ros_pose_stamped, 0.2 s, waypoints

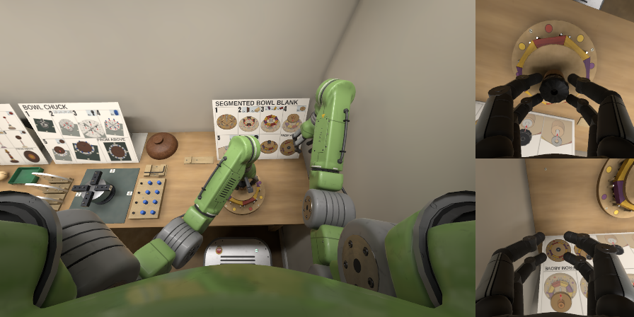R 483 -265 212, 0 0 -100, 0 100 0, 27, tips 18 -22 147, 18 21 147, -18 21 147, -18 -21 146. L 372 -18 115, 0 0 -100, -26 97 0, 37, tips 18 26 147, 18 -26 146, -18 -26 147, -18 27 146. Base. Head 0 60. Camera 99 -1 792, 49 0 -87, 0 -100 0
right_pose: {position: {x: 0.4830, y: -0.2651, z: 0.2116}, orientation: {x: 0.000, y: -1.000, z: 0.002, w: 0.002}}
right_gripper: {position: 0.0270}
right_thumb: {thumb_x: 0.0182, thumb_y: -0.0215, thumb_z: 0.1468}
right_index: {index_x: 0.0184, index_y: 0.0215, index_z: 0.1467}
right_middle: {middle_x: -0.0184, middle_y: 0.0215, middle_z: 0.1465}
right_ring: {ring_x: -0.0184, ring_y: -0.0212, ring_z: 0.1464}
left_pose: {position: {x: 0.3718, y: -0.0183, z: 0.1148}, orientation: {x: -0.130, y: 0.991, z: 0.001, w: 0.001}}
left_gripper: {position: 0.0366}
left_thumb: {thumb_x: 0.0183, thumb_y: 0.0264, thumb_z: 0.1466}
left_index: {index_x: 0.0184, index_y: -0.0262, index_z: 0.1462}
left_middle: {middle_x: -0.0184, middle_y: -0.0260, middle_z: 0.1469}
left_ring: {ring_x: -0.0184, ring_y: 0.0265, ring_z: 0.1463}
base: {forward: 0.0000, left: 0.0000, turn_left: 0.000}
head: {pan: 0.000, tilt: 1.051}

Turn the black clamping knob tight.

right_pose: {position: {x: 0.4830, y: -0.2652, z: 0.2116}, orientation: {x: 0.001, y: -1.000, z: 0.003, w: 0.002}}
right_thumb: {thumb_x: 0.0182, thumb_y: -0.0214, thumb_z: 0.1468}
right_index: {index_x: 0.0184, index_y: 0.0214, index_z: 0.1467}
right_middle: {middle_x: -0.0184, middle_y: 0.0218, middle_z: 0.1466}
right_ring: {ring_x: -0.0184, ring_y: -0.0210, ring_z: 0.1460}
left_pose: {position: {x: 0.3717, y: -0.0185, z: 0.1148}, orientation: {x: -0.368, y: 0.930, z: 0.001, w: 0.000}}
left_gripper: {position: 0.0368}
left_thumb: {thumb_x: 0.0182, thumb_y: 0.0266, thumb_z: 0.1467}
left_index: {index_x: 0.0184, index_y: -0.0258, index_z: 0.1462}
left_middle: {middle_x: -0.0184, middle_y: -0.0259, middle_z: 0.1469}
left_ring: {ring_x: -0.0184, ring_y: 0.0258, ring_z: 0.1462}
base: {forward: -0.0001, left: 0.0000, turn_left: 0.000}
